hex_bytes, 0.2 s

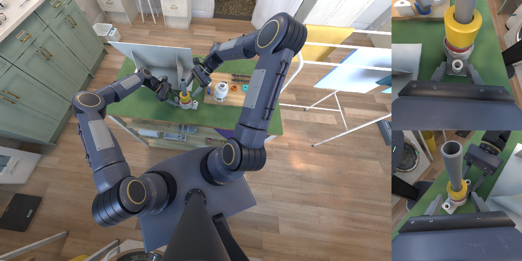R -29 585 487, -60 72 -35, -50 0 87, 71. L -120 680 484, 69 71 -17, -24 0 -97, 51. Base. Camera 698, 0 92 38, 100 0 0

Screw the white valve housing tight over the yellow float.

79B79E6998656DD79970A8008008008008008009FF800800800
